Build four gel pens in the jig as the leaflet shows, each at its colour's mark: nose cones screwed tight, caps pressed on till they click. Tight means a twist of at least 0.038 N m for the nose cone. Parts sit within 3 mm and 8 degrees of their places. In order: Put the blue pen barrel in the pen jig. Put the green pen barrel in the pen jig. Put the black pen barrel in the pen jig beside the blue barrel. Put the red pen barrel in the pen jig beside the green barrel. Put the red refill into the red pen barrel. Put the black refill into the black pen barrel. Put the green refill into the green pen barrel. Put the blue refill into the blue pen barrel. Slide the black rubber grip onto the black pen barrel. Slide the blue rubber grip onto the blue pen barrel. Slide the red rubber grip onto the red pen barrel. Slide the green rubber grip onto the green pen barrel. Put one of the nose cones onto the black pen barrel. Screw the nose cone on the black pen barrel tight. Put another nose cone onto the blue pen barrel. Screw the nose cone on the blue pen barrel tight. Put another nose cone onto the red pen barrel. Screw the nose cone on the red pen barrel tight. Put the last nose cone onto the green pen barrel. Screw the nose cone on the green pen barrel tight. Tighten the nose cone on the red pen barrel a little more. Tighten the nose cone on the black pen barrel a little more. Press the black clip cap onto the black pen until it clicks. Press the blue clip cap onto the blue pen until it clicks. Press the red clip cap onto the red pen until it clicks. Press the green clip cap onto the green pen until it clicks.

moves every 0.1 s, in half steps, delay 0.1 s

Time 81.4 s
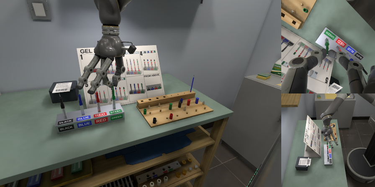C527 R472555381497600495444494417000t500486676i530625657m500509677r470625657e552441343

R500510500
hold
hold
hold
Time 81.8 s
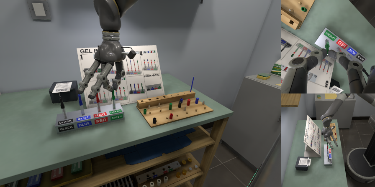C527 R472559381497600495444494417000t500486676i530625657m500509677r470625657e551443344

Rt500501500m500498499
Rt500501500m500499500
Rt500499500m500501500
R500498500t500498500m500502500
R500488500t500496499m500503499
R501476498t500496499m500503499
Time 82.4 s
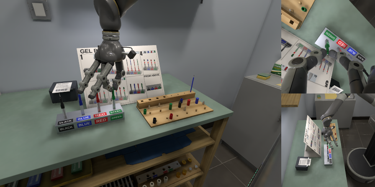C527 R472559381497600495444494417004t500484677i530625657m500511677r470625657e551443344

R506466501m500503500
R515462506m500503501
R536466518m500503501
R561476527
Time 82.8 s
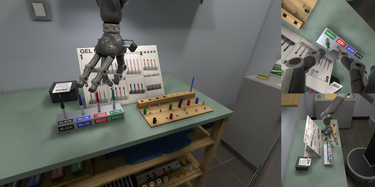C527 R474552381497600495444494417011t500480676i530625657m500515677r470625657e553438342

R579482535m500502501e553490491
R588486539498502499500e557496492
R591488541
R591490541500502500500
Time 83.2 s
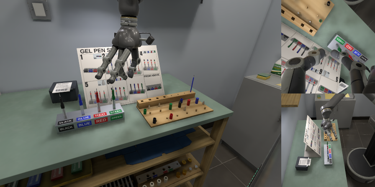C527 R490547389497600495444494417014t500480676i530625657m500517678r470625657e564436339

R591492541
R591494541501502498500
R591496541e543506492
R591498539500502500500
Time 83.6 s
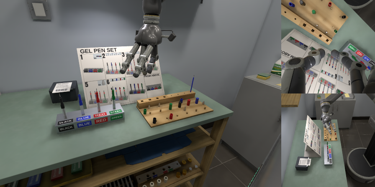C527 R510546398496600496443494418014t500480676i530625657m500517678r470625657e574435337

R591498541500504500500
R591500541
R590502540
R592504540500502500500e532520500
